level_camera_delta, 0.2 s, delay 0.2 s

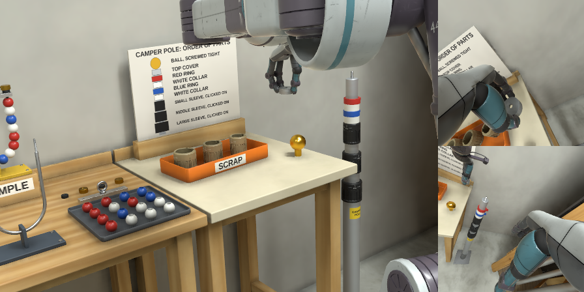R 626 202 1493, 0 100 0, -18 0 98, 119, tips 21 -14 152, 30 130 154, 6 130 155. L 197 343 1771, 1 100 1, 63 0 -78, 40, tips 21 -26 153, 30 -87 155, 6 -85 154. Camera 1367, -2 29 96, 100 7 0

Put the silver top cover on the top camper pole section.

R500499500500500500500t500500500i500500500 L587429455499500500485t501486497i500510498m500504499
